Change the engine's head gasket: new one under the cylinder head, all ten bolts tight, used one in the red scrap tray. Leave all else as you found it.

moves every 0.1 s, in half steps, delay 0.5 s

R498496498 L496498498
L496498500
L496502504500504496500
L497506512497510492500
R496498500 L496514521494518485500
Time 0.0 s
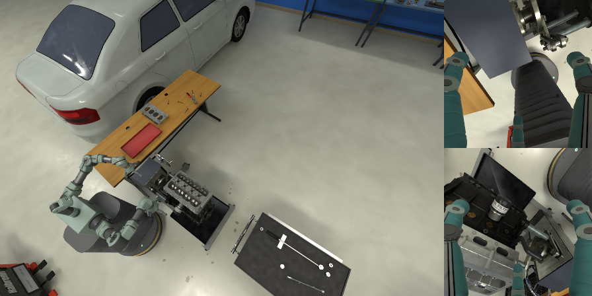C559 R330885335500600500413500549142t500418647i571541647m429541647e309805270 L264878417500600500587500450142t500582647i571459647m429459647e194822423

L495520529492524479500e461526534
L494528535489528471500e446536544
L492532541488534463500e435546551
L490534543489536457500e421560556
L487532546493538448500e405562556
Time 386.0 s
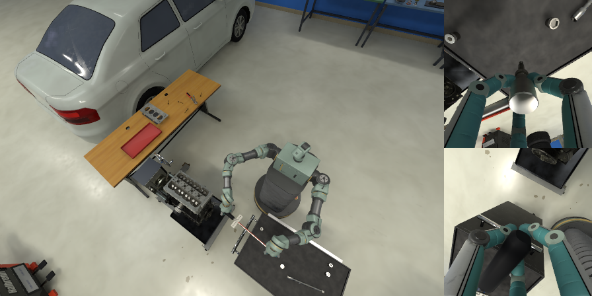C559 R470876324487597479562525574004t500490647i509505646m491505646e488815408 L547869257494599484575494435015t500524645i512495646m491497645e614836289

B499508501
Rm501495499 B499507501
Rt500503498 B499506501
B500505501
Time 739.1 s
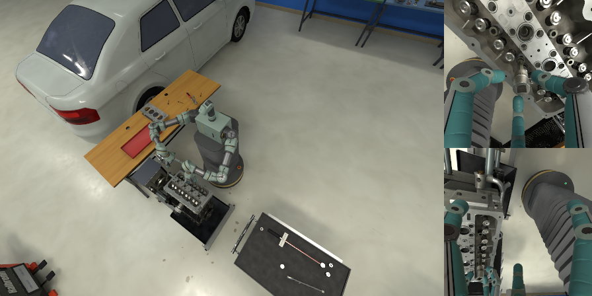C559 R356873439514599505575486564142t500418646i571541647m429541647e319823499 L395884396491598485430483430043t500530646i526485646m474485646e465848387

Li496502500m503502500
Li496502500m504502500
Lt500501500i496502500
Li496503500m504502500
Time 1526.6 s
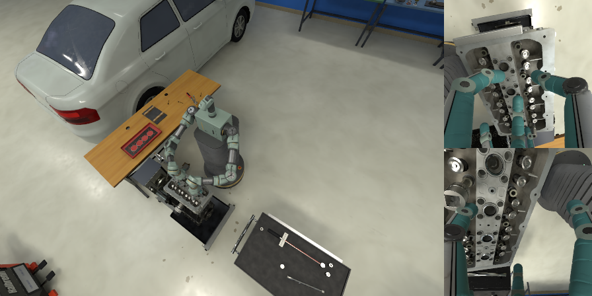C559 R383880398514599506575485564142t500426649i571541647m429541647e356840460 L410872360490598485475483405044t500530646i526485647m474485646e483831382

R507508568t500510504
R521502524t500509504
R519494474t500502501
R520490440t500499500e565496449
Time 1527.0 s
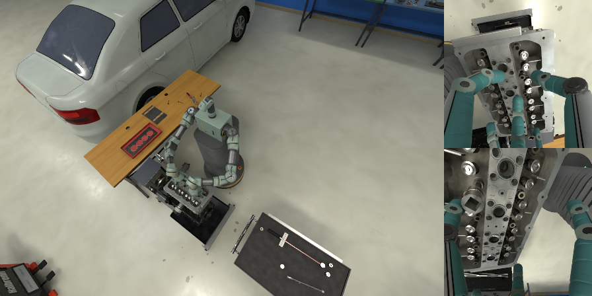C559 R378880399513599505575486565142t500411644i571541647m429541647e351840463 L410873360490598486475483405044t500530646i526485647m474485646e483831382

R521490435t500498499e571492446
R515490434t500493497
R497490436t500486495
R482496478t500487495
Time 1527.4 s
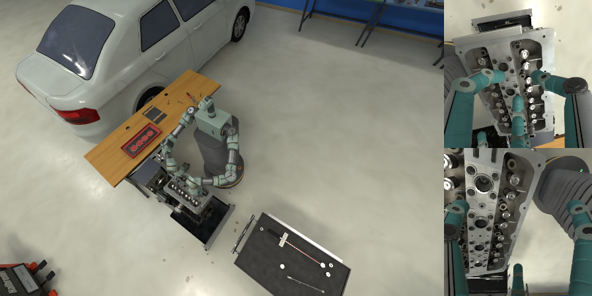C559 R378881408514599505575486565142t500419647i571541647m429541647e345842468 L410872360490598485475483405044t500530646i526485647m474485646e483831382

R479500530t500496499
R475502567t500501501
R476502575t500503501
R490504573
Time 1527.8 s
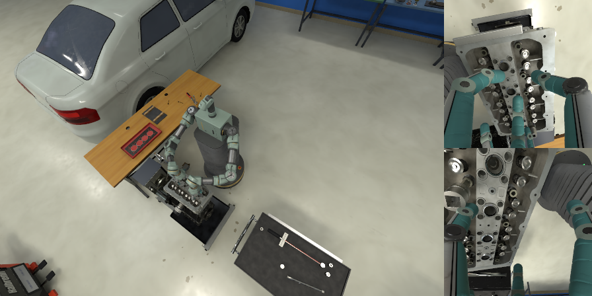C559 R383880398514599506575485564142t500427650i571541647m429541647e356841460 L410872360490598485475483405044t500530646i526485647m474485646e483831382

R507508572t500510504
R516506553t500509504
Rt500503501
Rt500499500
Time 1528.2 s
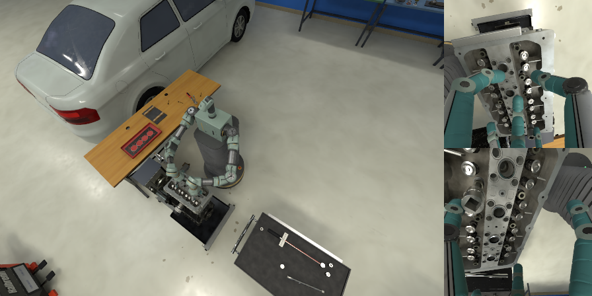C559 R379880398513599506575486565142t500413645i571541647m429541647e354841461 L410873359490598486475484405044t500530646i526485647m474485646e483831382

Rt500498499
hold
R500496498
R503492476
